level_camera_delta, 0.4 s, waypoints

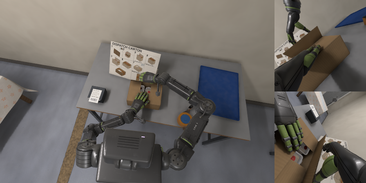R 79 999 570, 9 91 41, -97 -1 22, 96, tips 12 -13 122, 19 106 124, 4 106 125, -13 107 122, -28 105 102. L 31 1117 412, 20 93 30, -42 35 -84, 30, tips 55 -104 74, 27 -143 97, 4 -154 101, -18 -145 97, -40 -123 85. Base. Camera 1977, 0 90 43, 100 0 0

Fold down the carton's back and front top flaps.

R496539483467499506499t505502501i504500501m500500500r500500500l499500500 L498511496496501502485t500500500i499502503m502512512r501510509l500500500 B500500500
